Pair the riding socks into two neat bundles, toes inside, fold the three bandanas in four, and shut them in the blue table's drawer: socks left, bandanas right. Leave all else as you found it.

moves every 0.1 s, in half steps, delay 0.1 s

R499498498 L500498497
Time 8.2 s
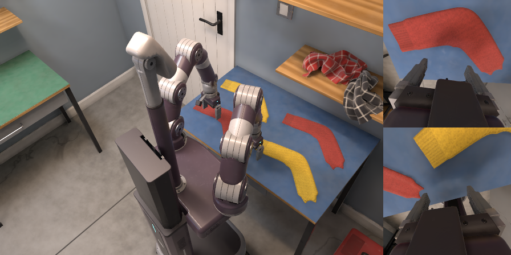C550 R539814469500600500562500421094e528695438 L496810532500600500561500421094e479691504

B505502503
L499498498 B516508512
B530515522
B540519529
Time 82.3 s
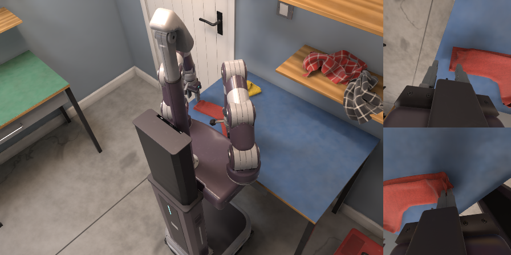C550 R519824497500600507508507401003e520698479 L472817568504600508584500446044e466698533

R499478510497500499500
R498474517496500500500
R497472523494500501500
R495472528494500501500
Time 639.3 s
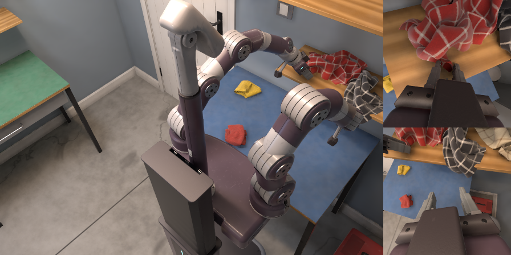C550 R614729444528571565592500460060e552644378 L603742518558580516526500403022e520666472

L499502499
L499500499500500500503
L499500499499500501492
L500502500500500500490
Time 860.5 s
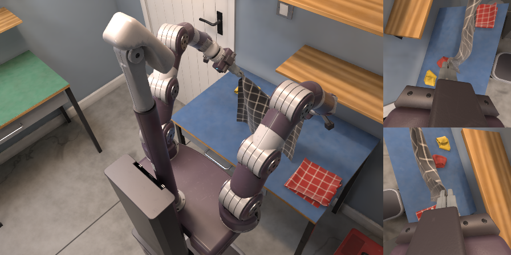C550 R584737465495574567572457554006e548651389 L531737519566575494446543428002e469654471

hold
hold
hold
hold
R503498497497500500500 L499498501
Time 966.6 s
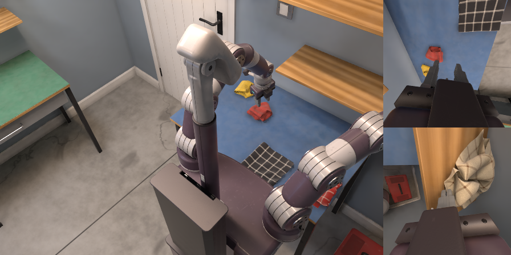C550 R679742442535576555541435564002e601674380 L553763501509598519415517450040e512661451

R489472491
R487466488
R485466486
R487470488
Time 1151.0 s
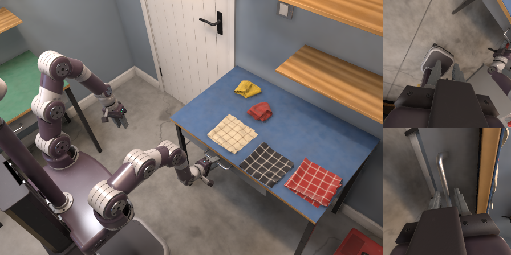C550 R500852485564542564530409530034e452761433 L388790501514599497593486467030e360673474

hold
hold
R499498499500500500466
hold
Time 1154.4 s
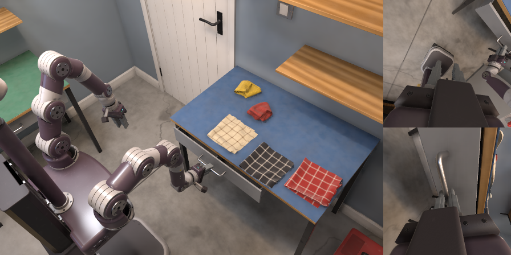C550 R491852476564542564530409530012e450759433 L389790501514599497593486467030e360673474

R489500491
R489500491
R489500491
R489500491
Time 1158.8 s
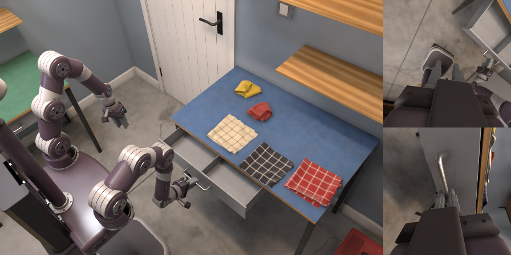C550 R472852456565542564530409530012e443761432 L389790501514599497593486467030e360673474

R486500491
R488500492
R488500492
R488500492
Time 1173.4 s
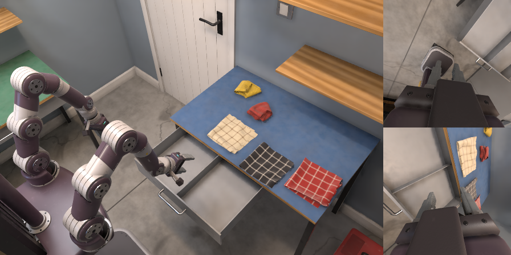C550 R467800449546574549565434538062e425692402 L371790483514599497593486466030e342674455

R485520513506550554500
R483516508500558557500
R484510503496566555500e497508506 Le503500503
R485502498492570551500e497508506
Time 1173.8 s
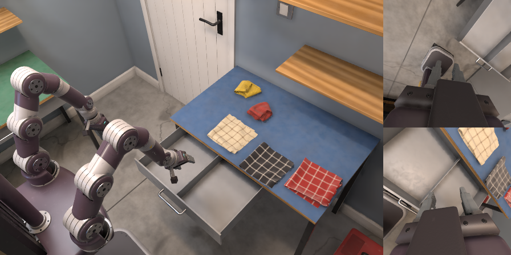C550 R464805451530589535594467503062e425693404 L371790483514599497593486466030e342674455

R482492492486572545500e495508507
R485484486483570535500e495508507 Le499504499
R488480484482566527500
R491480484483556520500
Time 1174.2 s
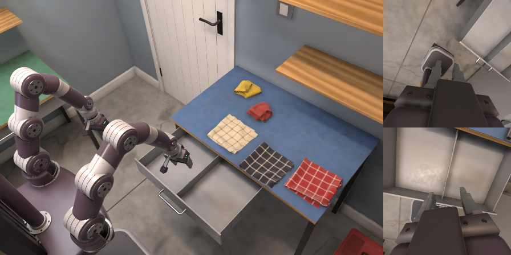C550 R461803450515598514589493454062e424694405 L371790483514599497593486467030e342674454

R492482485485546513500
R495484488488532508500
R496490493493516504500
hold
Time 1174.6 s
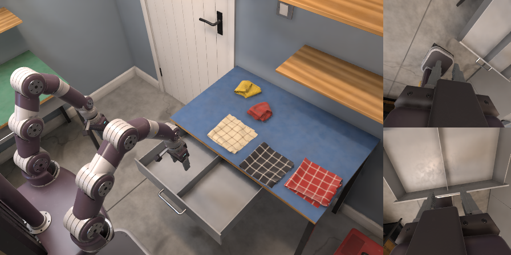C550 R460800447508600501572495431062e425695406 L371790483514599497593486466030e342674455

hold
hold
B503501500
B511503500
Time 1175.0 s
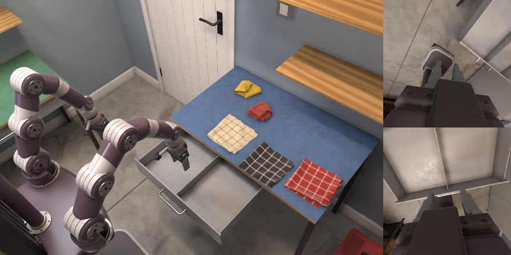C550 R460799447507600500570495429062e425695407 L371790484514599497593486466030e342674455

B522505500
B532507500
B541509500
B549511499
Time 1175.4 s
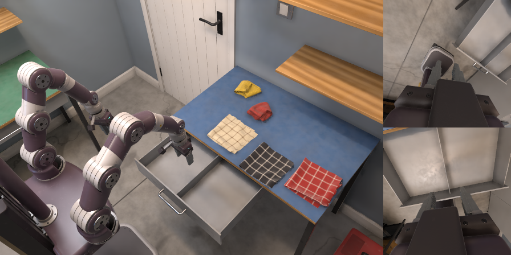C550 R467799458508600500571495429062e432695418 L378790495514599498593486466030e349674466

B555513499
B559514500
B562514500
B564514499
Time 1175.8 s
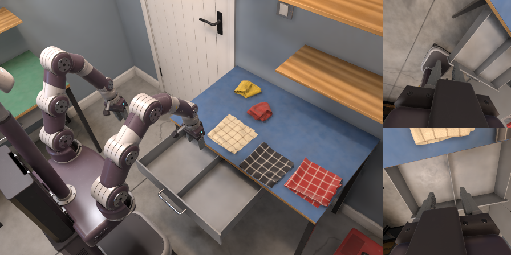C550 R481799481507600500570495429062e446695440 L392790517514599497593486466030e363674488

B563515499
B561514499
B557513500
B551512500
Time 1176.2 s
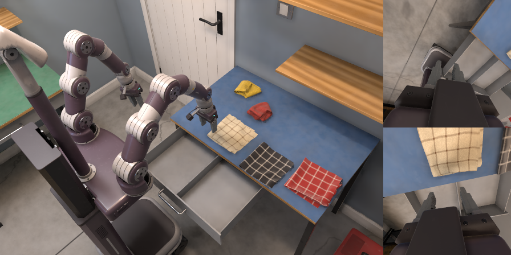C550 R496800504507600500570495429062e460695463 L407790540514599497593486466030e377674511

B543510500
B535508499
B525506500
B515503500
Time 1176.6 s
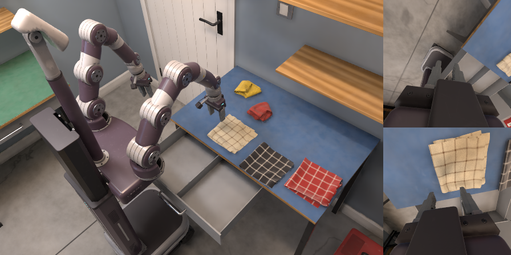C550 R505800517507600500570495429062e469695476 L416790554514599497593486466030e386674525

hold
hold
hold
hold
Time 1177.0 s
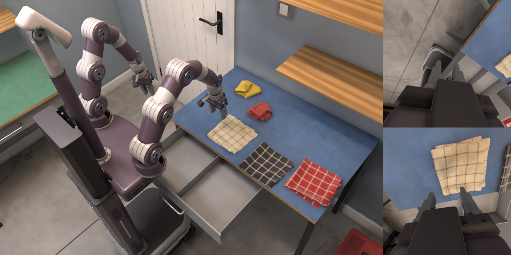C550 R505799518508600500570495429062e470695477 L416790554514599497593486466030e387674526

hold
R500502500 L500502500
R499510499e500514500 L499510499e500514500
R497526497e500530500 L497526497e500530500
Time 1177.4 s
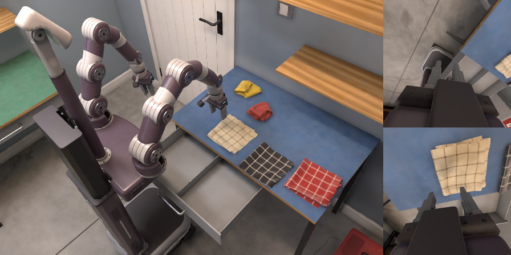C550 R505801518507600500570495429062e470696477 L417791555514599497593486466030e387675526

R499536499e500540500 L499536499e500540500
R500534500e500538500 L500534500e500538500
R499522499e500526500 L499524499e500526500
hold
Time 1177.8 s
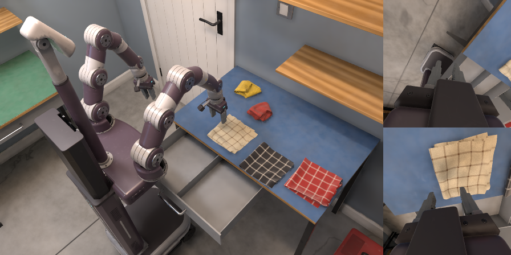C550 R505808518507600500570495429062e470703477 L417799555514599497593486466030e387683526

R500500497
L500498497
hold
hold
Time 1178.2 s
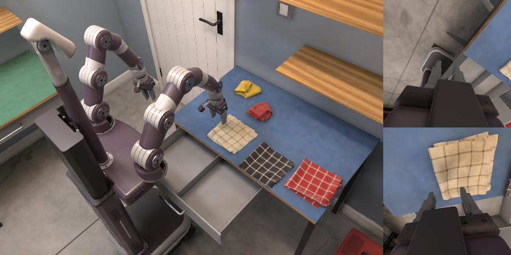C550 R505808518507600500570495429062e470703477 L417799555514599497593486466030e387683526

R504508504
R507520510500500500504
R511532515
R515540516
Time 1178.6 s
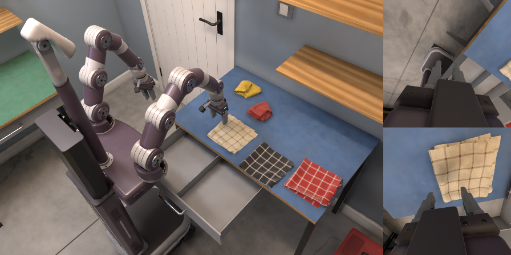C550 R507812520507600500570495429066e472708480 L417799555514599497593486466030e387683526

R511544512
R505544506
R501542501
R500538500501498499503
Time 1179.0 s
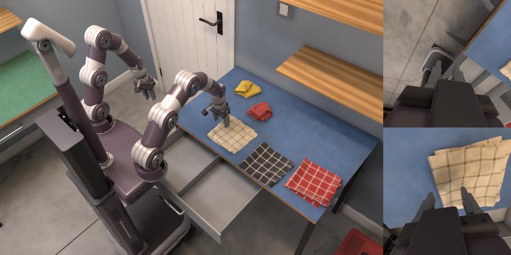C550 R509822522507600500570495429066e475715484 L417799555514599497593486466030e387683526

R499528499
R499518499500500500497
R499508499
hold
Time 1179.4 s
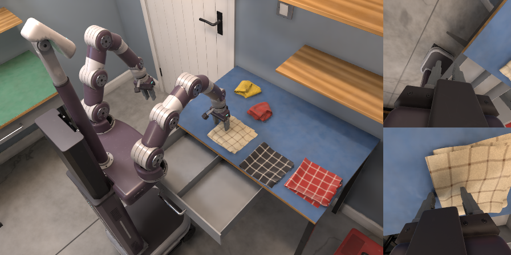C550 R509827522507600500571495429064e476718485 L417799555514599497593486466030e387683526

hold
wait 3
R501500499
R501502499503500500500
R501504499
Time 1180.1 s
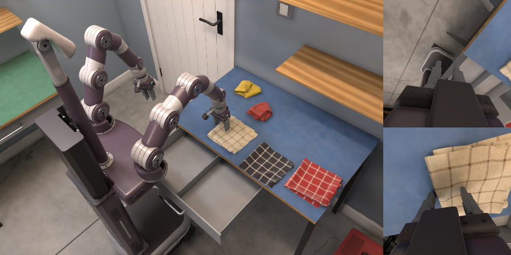C550 R509828522507600500571495429064e476719485 L417799555514599497593486466030e387683526

R500504497
R500506497
R500506497
R500504500
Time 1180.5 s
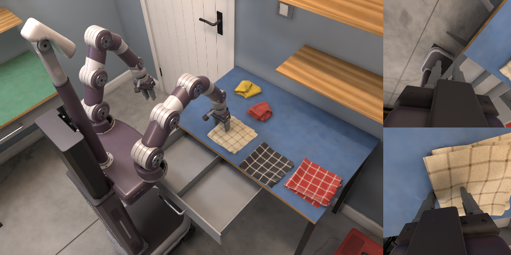C550 R509829522507600501571496429064e477720485 L417799555514599497593486466030e387683526

R500504500
hold
hold
R500506500
hold
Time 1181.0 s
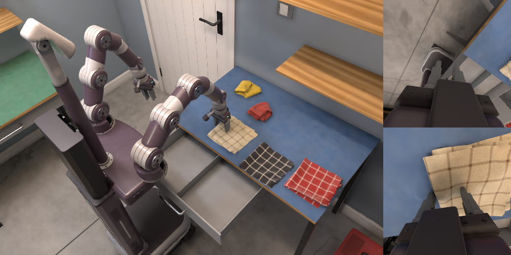C550 R509829522506600501571496430064e477720485 L417799555514599497593486466030e387683526

R500504500
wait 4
R500504500501502499500
R500506500503502500500
R500504500
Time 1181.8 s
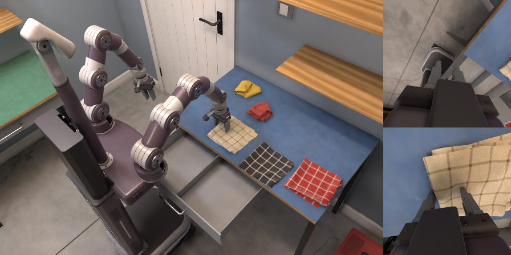C550 R509829522506600502571497429064e477720485 L417799555514599497593486466030e387683526

hold
hold
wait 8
R500504497500500500496
R502504496
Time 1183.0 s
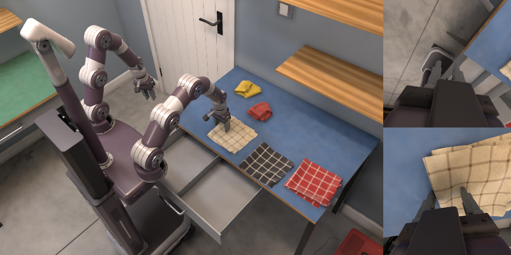C550 R509829522506600501570497429061e477720485 L417799555514599497593486466030e387683526

R502504496500500500496
R503506494
R503504494501500499493
R505504493
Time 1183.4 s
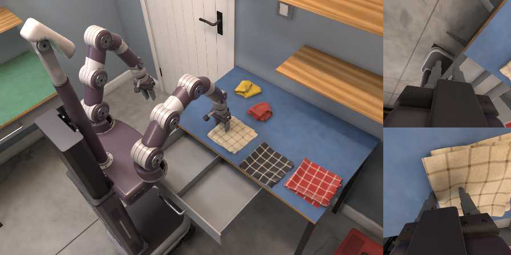C550 R510829522506600501570497429050e477720485 L417799555514599497593486466030e387683526

R503504494500500500497
R502506493
R502504493499498499497
R502504493
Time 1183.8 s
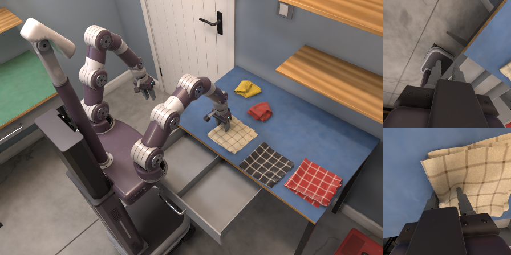C550 R511829521507600501571496429044e478720484 L417799555514599497593486466030e387683526

R503506494500500500495
R503506492
R503504492499500499497
hold
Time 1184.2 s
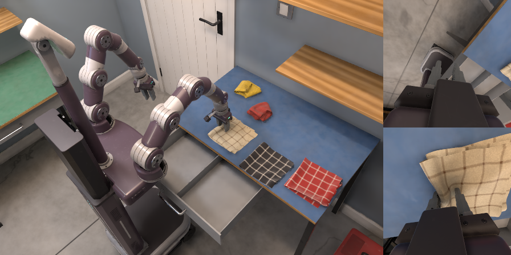C550 R511829520507600500570495429036e478720484 L417799555514599497593486466030e387683526

R502506493499500499496
R503506492
R503504492499500499495
R505506490
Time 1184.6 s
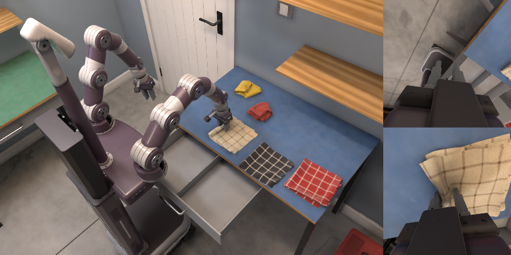C550 R512829520508600500570494429028e478720484 L417799555514599497593486466030e387683526

R505504493499500499495
R506504492497500497500
R503506492497500497496
R503506492497500497500
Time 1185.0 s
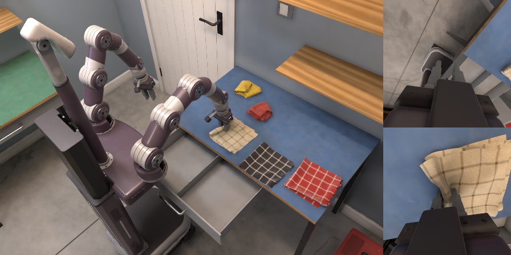C550 R512829519509600499570493429021e478720484 L417799555514599497593486466030e387683526

R503504492497500497494
R505504490497500497500
R506506492496500496495
R506506492
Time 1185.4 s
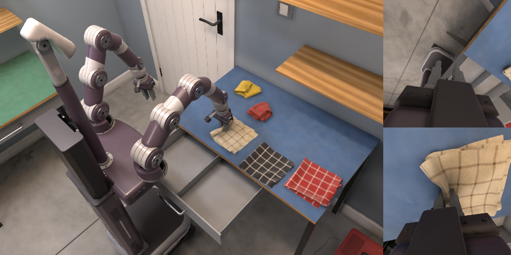C550 R513829519511599497570490429016e478720484 L417799555514599497593486466030e387683526

R505504490496500496492
R506504489495498494492
R505506493495498494500
hold
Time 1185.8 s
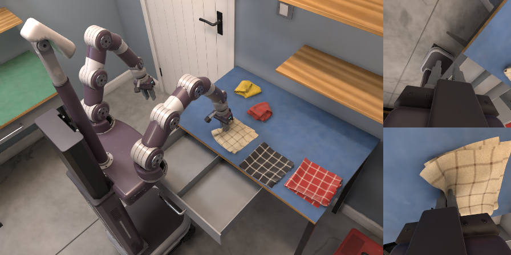C550 R514829518514599494570486430007e477720485 L417799555514599497593486466030e387683526

R502504496
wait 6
R502506496
hold
R502504496
hold
hold
hold
hold
hold
R502506496
hold
R502504496
hold
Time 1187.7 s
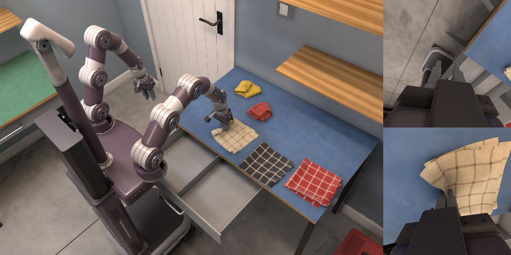C550 R514829518514599494570485430007e477720485 L417799555514599497593486466030e387683526

hold
hold
hold
hold
R502506496
hold
R502504496
hold
hold
hold
hold
R502506496
hold
R502504496
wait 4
R502506496
hold
R502504496
hold
hold
hold
R502506496
hold
R502504496
hold
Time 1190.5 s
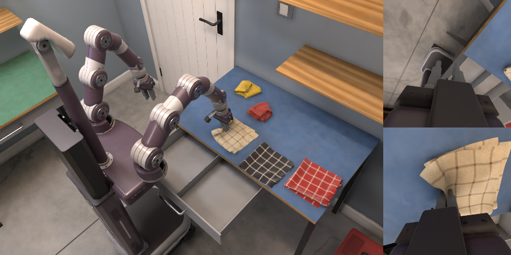C550 R514829518514599494570485430007e477720485 L417799555514599497593486466030e387683526

hold
hold
hold
R502506496
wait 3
R502498496
R502490496
R500480494
R499470496
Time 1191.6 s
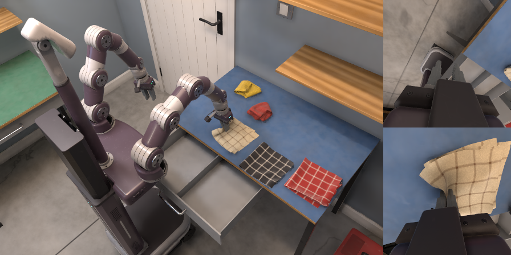C550 R514827517515599494570485430007e476719484 L417799555514599497593486466030e387683526

R500468497
R503468497
R505470493
R505470493
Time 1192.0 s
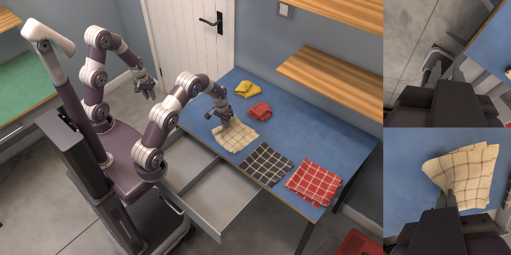C550 R515820517515599494570485430007e475714482 L417799555514599497593486466030e387683526

R505472493
R505476493
R503480494
R502486496
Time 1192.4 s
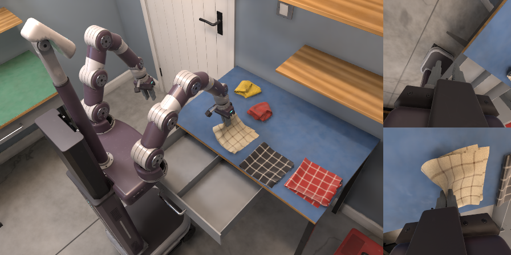C550 R516815516515599494570485430007e475711480 L417799555514599497593486466030e387683526

hold
hold
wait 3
R506488492
R512476486503500500500
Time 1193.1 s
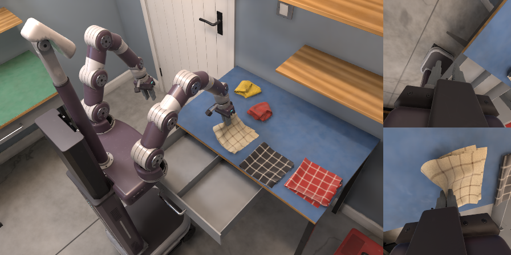C550 R516815515515599493570485430007e475710479 L417799555514599497593486466030e387683526

R517464480504500502500
R520456474504502502500 L499498499
R522452474506502500500
R522454474506500500500
